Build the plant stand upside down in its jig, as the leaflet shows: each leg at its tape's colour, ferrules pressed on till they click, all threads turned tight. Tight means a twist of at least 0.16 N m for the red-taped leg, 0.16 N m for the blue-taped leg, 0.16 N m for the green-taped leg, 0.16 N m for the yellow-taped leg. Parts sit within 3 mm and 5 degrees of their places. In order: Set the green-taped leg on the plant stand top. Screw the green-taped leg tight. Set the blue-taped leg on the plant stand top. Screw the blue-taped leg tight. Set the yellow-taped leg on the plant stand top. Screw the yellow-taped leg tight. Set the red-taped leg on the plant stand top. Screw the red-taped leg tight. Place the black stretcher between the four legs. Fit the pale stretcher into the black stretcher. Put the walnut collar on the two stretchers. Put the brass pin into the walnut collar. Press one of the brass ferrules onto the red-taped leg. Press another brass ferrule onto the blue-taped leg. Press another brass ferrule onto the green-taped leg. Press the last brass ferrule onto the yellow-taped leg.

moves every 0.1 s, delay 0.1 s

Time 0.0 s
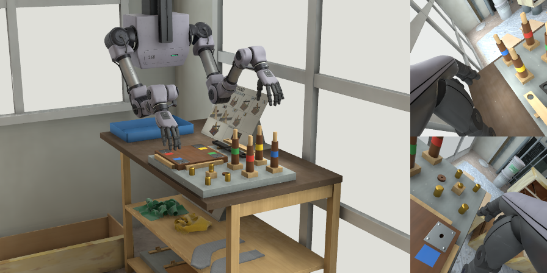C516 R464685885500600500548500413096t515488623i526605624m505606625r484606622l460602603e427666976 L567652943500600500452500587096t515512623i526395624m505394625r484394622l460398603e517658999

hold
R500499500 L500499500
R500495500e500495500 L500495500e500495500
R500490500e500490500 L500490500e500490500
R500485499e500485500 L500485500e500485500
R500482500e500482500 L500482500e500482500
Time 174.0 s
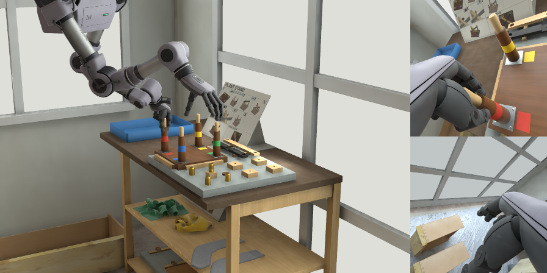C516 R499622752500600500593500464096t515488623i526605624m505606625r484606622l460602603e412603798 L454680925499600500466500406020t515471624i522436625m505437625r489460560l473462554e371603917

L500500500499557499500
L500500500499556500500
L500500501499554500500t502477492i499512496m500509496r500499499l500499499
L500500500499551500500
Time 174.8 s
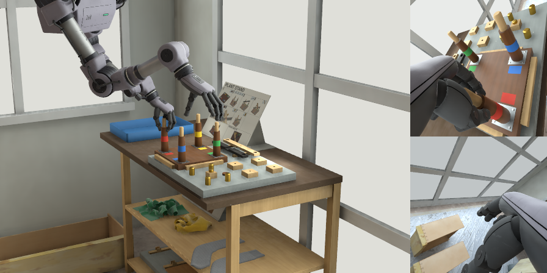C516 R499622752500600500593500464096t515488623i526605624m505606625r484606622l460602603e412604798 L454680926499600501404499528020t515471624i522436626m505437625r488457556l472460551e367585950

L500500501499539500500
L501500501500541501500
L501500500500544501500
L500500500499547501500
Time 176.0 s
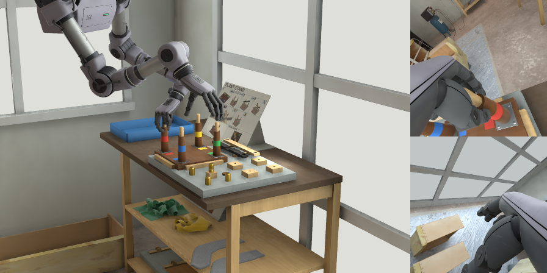C516 R499622752500600500593500464096t515488623i526605624m505606625r484606622l460602603e412604798 L454680926501600500581499559020t515471624i522436626m505437625r488457555l472460551e406594958

L501500499501545501500t502479493
L500499499501525501500t502480494i499511497m500509497
Lm500508497
L500500499501501501500
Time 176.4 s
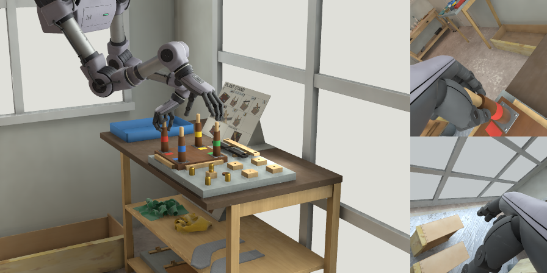C516 R499622752500600500593500464096t515488623i526605624m505606625r484606622l460602603e412604798 L454680926500600499599500511020t515471624i522436626m505437625r488457555l472460551e406605940

Lt501481494
hold
Lt500489497i500506498m500504498
L500500500500498500500t500499500i500501500m500501500
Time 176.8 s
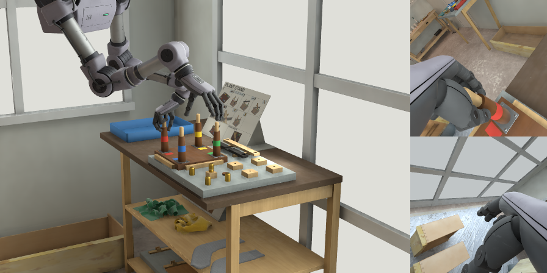C516 R499622752500600500593500464096t515488623i526605624m505606625r484606622l460602603e412604798 L454680926500600500599500511021t515472624i522436626m505437625r488457555l472460551e406606939

L500500500500491500500t500501500i500499500m500499500
L500500500500480500500
L500500500500467500500t500500499i500499500m500499500
L500500500500454499500t500501500i500499500m500499500
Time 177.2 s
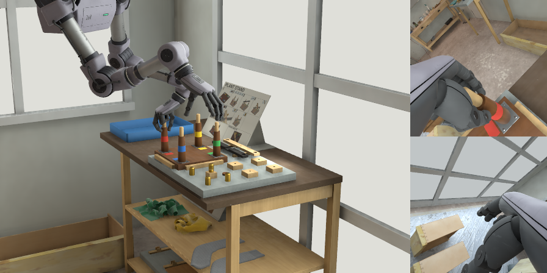C516 R499622752500600500593500464096t515488623i526605624m505606625r484606622l460602603e412604798 L454680926500600500597500525024t515474625i522434626m505435625r488457555l472460551e406604943

L500499500500445499500t500504500i500496500m500496500
L499499500499442500500t500505500i501493499m500494500r500502504l500501504
L500499500498440500500t500503500i500495499r500503506l501502505
L500500501499441499500i500498500r500502507l501502506
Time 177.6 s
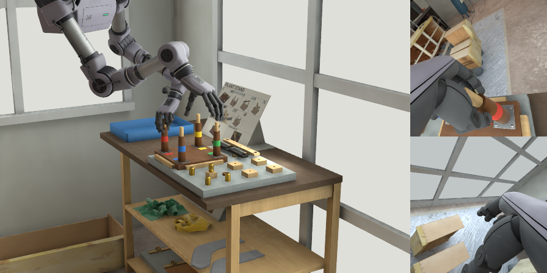C516 R499622752500600500593500464096t515488623i526605624m505606625r484606622l460602603e412604798 L454680925500600502555499584031t515477625i523430626m505431625r488457556l472460552e405590962

L500500501499443499500i500501500r500501506l500501504
L499500500499444499500l500500503
L499499500499447499500r500500503
L499499499500453498500l500500501
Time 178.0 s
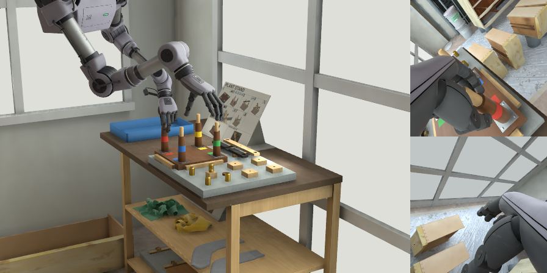C516 R499622752500600500593500464096t515488623i526605624m505606625r484606622l460602603e412604798 L454680926499600501474499596035t515478625i523428625m505429626r489460565l473462558e395577972

L500500499500457498500
L500500499500460498500
L500500499500461499500
L499500499501461499500
